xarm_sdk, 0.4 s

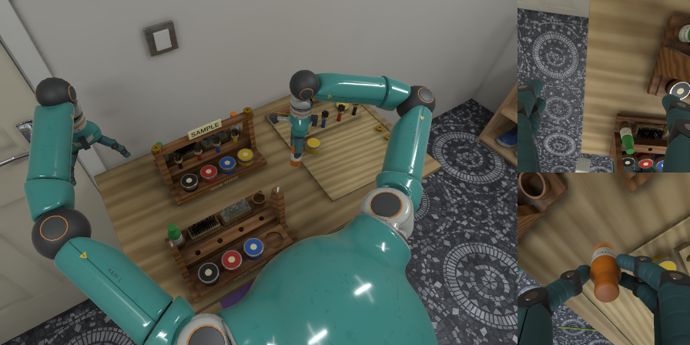R 431 -265 158, 1 -1 -100, 78 -63 1, 26, tips 0 -21 145, 12 21 146, -12 22 147. L 645 238 225, 0 0 -100, 0 -100 0, 126, tips 0 75 145, 12 -74 147, -12 -74 147. Base. Camera -68 218 924, 51 -35 -79, -58 -82 -1
right.set_servo_cartesian([430.9, -265.3, 158.3, 179.4, 0.2, 51.0])
right.set_gripper_position(172)
right.move_thumb(0.0, -21.3, 145.2)
right.move_index(11.5, 21.0, 146.3)
right.move_middle(-11.5, 21.6, 146.6)
left.set_servo_cartesian([645.3, 238.2, 224.7, 179.8, 0.2, 0.0])
left.set_gripper_position(850)
left.move_thumb(0.0, 75.1, 145.4)
left.move_index(11.5, -74.1, 146.5)
left.move_middle(-11.5, -74.1, 146.5)
base.move(0.0, 0.0, 0.0)

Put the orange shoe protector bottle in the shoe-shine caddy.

right.set_servo_cartesian([416.4, -155.3, 167.6, 179.4, 0.2, 67.3])
right.set_gripper_position(71)
right.move_thumb(0.0, -10.9, 141.9)
right.move_index(11.5, 12.3, 143.5)
right.move_middle(-11.5, 12.8, 143.5)
left.set_servo_cartesian([645.3, 238.3, 224.6, 179.8, 0.2, 0.0])
